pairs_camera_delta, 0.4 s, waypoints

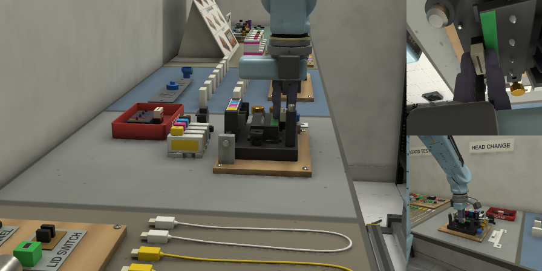R 135 -39 950, 1 96 27, -99 -3 14, 11. Base. Camera 1141, -1 -96 -27

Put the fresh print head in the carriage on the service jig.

position x=+0 y=+7 z=+1 grip=-11 | base forward=+0 left=+0 turn_left=+0.0
